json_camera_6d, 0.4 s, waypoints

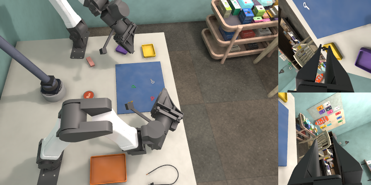R 85 1 795, 41 -80 44, 21 -39 -90, 34. L -39 -186 973, 63 51 59, -56 -23 80, 15. Camera 821, 0 -53 -85
{"right": {"position": [0.085, 0.001, 0.795], "rotation": [-0.889, -0.458, -0.005, 0.207, -0.393, -0.896], "gripper": 0.034}, "left": {"position": [-0.039, -0.186, 0.973], "rotation": [-0.540, 0.831, -0.135, -0.558, -0.233, 0.797], "gripper": 0.015}}

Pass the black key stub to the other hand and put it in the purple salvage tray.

{"right": {"position": [0.085, 0.001, 0.794], "rotation": [-0.891, -0.454, -0.006, 0.207, -0.394, -0.895], "gripper": 0.034}, "left": {"position": [-0.084, -0.229, 1.025], "rotation": [-0.637, 0.761, 0.125, -0.589, -0.584, 0.559], "gripper": 0.013}}
